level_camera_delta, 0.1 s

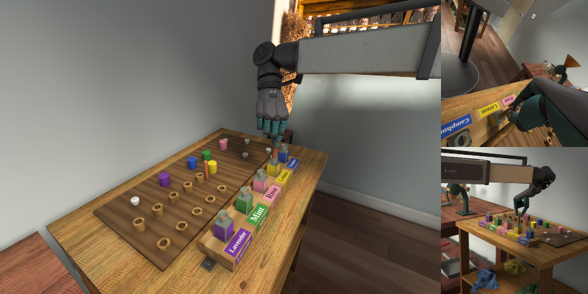R 142 238 490, 0 100 -3, -5 -3 -100, 0, tips 16 42 122, 16 63 122, 7 33 71, -8 29 64, -17 31 57. Camera 367, -1 46 89, 100 2 0

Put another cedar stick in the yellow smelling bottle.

R500519500t501513494i502491498m500500500r500500500l501500501
